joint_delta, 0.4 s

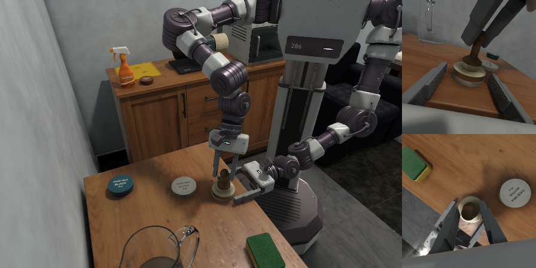R joints 87 35 -112 104 -56 -31 -29, 571 -186 76, 43 2 -90, 5 -100 0, 41. L joints 20 2 -63 61 16 15 -157, 552 -172 16, 71 -71 0, -71 -71 0, 94. Torso joints 768. Camera 1116 -49 642, -76 -29 -58, -35 94 -1

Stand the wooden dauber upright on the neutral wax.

R563519524586415527583526 L416640482732527433476500
